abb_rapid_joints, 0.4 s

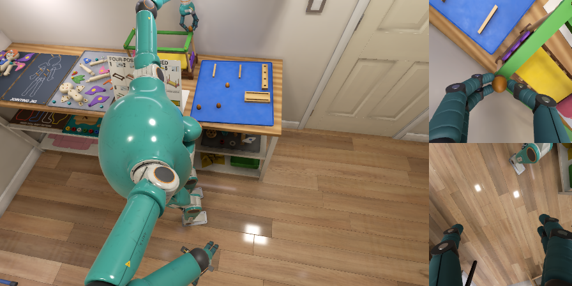R joints 65 134 -113 144 69 -36 -22, 112 -456 64, 1 1 -100, 64 77 1, 126, tips 0 -75 146, 12 74 147, -12 74 147. L joints 27 113 -46 51 -53 84 153, 249 774 250, 0 -1 -100, -94 -34 0, 20, tips 0 19 145, 12 -18 146, -12 -18 147. Torso joints 472. Base. Camera 195 -501 1024, 5 51 -86, 98 -19 -5
T_ROB_R: MoveAbsJ [64.8,134.2,-112.7,143.8,69.4,-36.2,-22.2], vmax, fine, tool0;
T_ROB_R: g_MoveTo 126.1;
T_ROB_R: Set_thumb [0.0,-74.9,145.6];
T_ROB_R: Set_index [11.5,73.7,146.7];
T_ROB_R: Set_middle [-11.5,73.7,146.7];
T_ROB_L: MoveAbsJ [27.0,113.5,-46.3,50.5,-52.7,83.7,153.3], vmax, fine, tool0;
T_ROB_L: g_MoveTo 20.4;
T_ROB_L: Set_thumb [0.0,19.2,145.2];
T_ROB_L: Set_index [11.5,-18.3,146.1];
T_ROB_L: Set_middle [-11.5,-18.2,146.5];
Set_torso [471.6];
Set_base [0.0,0.0,0.0];

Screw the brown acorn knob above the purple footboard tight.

T_ROB_R: Set_index [11.5,73.6,146.8];
T_ROB_R: Set_middle [-11.5,73.6,146.8];
T_ROB_L: MoveAbsJ [27.6,112.9,-46.3,49.5,-53.4,84.3,100.6], vmax, fine, tool0;
T_ROB_L: g_MoveTo 1.5;
T_ROB_L: Set_thumb [0.0,-7.4,132.0];
T_ROB_L: Set_index [11.5,2.6,137.7];
T_ROB_L: Set_middle [-11.5,3.3,137.3];
Set_base [-0.1,0.0,0.0];
